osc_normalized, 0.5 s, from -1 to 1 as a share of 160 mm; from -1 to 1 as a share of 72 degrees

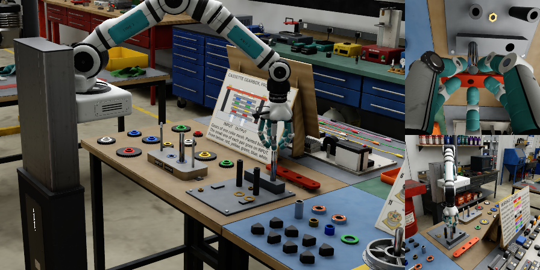R 539 -412 168, 0 0 -100, 78 63 0, 34, tips 0 -25 147, 23 -8 147, 14 20 147, -14 20 147, -24 -8 147. Base. Camera -803 -1834 817, 56 77 -31, 81 -59 2

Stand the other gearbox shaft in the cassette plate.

[0.000, 0.003, -0.432, 0.000, 0.000, 0.000, 0.58, 0.000, 0.000, 0.000, 0.000, 0.000, 0.000, 0.000, 0.000, 0.000, 0.000, 0.000, 0.000, 0.000, 0.000, 0.000, 0.000, 0.000, 0.000]
